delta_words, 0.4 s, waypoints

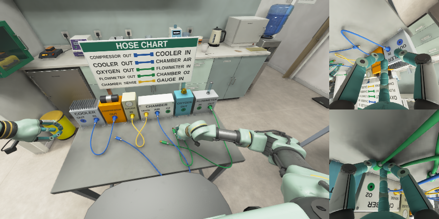R 87 616 423, -28 80 53, -94 -12 -32, 12, tips 0 -28 147, 6 2 149, -6 2 149. L -497 456 321, 21 80 56, -98 12 19, 18, tips 0 34 147, 8 -4 147, -8 -4 147. Base. Camera 1485, 0 70 71, 100 0 0

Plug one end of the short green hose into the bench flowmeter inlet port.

R right 0 open 18t500525488i466482469m534482468 L right 0 tipaway 0 close 1t500501499i500500499m500500499 B500500500
